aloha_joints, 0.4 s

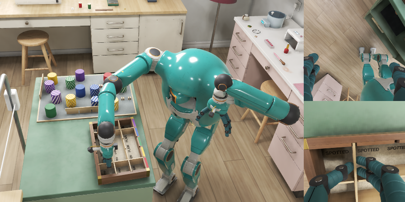R joints 115 33 -79 47 -86 93 -9, 643 -95 46, -7 -5 -100, -67 -74 9, 2, tips 0 -9 145, 12 10 146, -12 10 146. L joints 116 94 -47 130 -53 106 -18, 330 251 248, -1 -1 -100, 0 -100 1, 126, tips 0 75 145, 12 -74 147, -12 -74 147. Torso joints 380. Base. Camera 1407 573 1242, -67 -40 -63, -55 83 6
[2.020, 1.640, -0.823, 2.274, -0.927, 1.858, -0.308, 1.00, 0.000, 0.075, 0.145, 0.012, -0.074, 0.147, -0.012, -0.074, 0.147, 2.006, 0.569, -1.371, 0.820, -1.500, 1.626, -0.151, 0.01, 0.000, -0.009, 0.145, 0.012, 0.010, 0.146, -0.012, 0.010, 0.146, 0.380, 0.000, 0.000, 0.000]

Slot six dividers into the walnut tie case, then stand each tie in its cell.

[2.020, 1.639, -0.823, 2.274, -0.927, 1.858, -0.308, 1.00, 0.000, 0.075, 0.145, 0.012, -0.074, 0.147, -0.012, -0.074, 0.147, 2.006, 0.568, -1.371, 0.819, -1.500, 1.626, -0.152, 0.11, 0.000, -0.016, 0.145, 0.012, 0.014, 0.146, -0.012, 0.015, 0.146, 0.380, 0.000, 0.000, 0.000]
